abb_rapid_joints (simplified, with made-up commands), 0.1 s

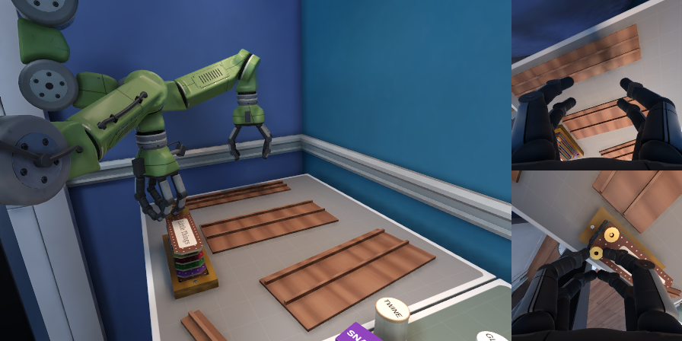R joints -60 -45 81 69 132 132 -121, 238 72 96, 0 0 -100, 68 -74 0, 15, tips 18 -16 146, 18 16 146, -18 7 143, -18 -8 143. L joints 12 -10 75 42 129 136 -83, 515 287 140, 0 0 -100, 94 -35 0, 67, tips 18 42 147, 18 -42 146, -18 -42 147, -18 42 147. Torso joints 755. Base. Camera 241 -589 386, 30 90 -31, 94 -33 -5
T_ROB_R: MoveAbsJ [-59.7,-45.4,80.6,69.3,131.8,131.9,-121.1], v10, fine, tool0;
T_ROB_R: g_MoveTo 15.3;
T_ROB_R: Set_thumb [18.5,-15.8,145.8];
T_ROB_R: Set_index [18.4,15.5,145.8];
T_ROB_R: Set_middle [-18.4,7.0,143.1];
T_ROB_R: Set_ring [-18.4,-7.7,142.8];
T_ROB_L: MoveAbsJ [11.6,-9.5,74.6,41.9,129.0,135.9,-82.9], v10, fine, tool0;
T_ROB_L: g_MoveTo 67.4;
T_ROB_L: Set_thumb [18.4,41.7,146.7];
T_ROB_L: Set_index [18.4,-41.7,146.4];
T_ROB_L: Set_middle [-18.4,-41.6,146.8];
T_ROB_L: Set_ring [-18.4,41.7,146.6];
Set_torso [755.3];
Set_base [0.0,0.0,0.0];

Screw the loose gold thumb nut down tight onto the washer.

T_ROB_R: MoveAbsJ [-61.0,-41.4,75.4,72.6,129.3,135.6,-94.1], v300, fine, tool0;
T_ROB_R: g_MoveTo 0.3;
T_ROB_R: Set_thumb [18.5,-3.0,140.5];
T_ROB_R: Set_index [18.4,-2.5,137.7];
T_ROB_R: Set_middle [-18.4,-3.4,137.8];
T_ROB_R: Set_ring [-18.4,2.1,138.2];
T_ROB_L: g_MoveTo 67.6;
T_ROB_L: Set_thumb [18.6,41.4,146.6];
T_ROB_L: Set_index [18.4,-41.6,146.4];
T_ROB_L: Set_middle [-18.4,-41.8,147.0];
T_ROB_L: Set_ring [-18.4,41.9,146.0];
